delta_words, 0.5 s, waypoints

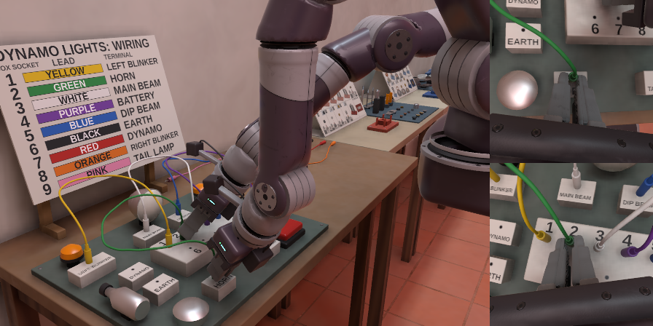R -105 401 742, -58 80 16, 27 1 96, 10. L -38 408 619, -40 81 42, 72 0 70, 11. Base. Camera 468, 0 34 94, 100 0 0

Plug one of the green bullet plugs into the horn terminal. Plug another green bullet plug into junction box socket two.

R up 1 away 1 tipright 1 close 10 L left 1 up 1 tipright 1 close 11 B500500500
